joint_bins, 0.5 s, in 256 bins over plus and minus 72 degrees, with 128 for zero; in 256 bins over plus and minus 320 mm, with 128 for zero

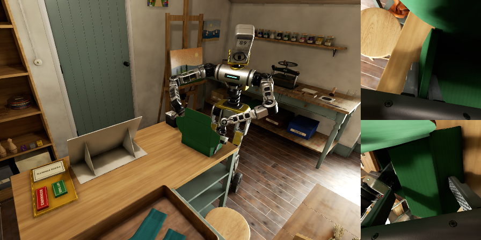R joints 65 47 -84 87 115 -47 27, 491 -110 103, 10 72 -69, -8 -69 -72, 93. L joints 74 26 -106 85 46 -53 73, 547 96 26, 48 -7 -87, -12 -99 1, 9. Torso joints 457. Base. Camera 1580 475 845, -74 -46 -48, -55 84 4

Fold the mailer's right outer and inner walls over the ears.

136 125 116 130 108 130 149 157 128 128 128 128 128 128 128 15 128 128 128 128
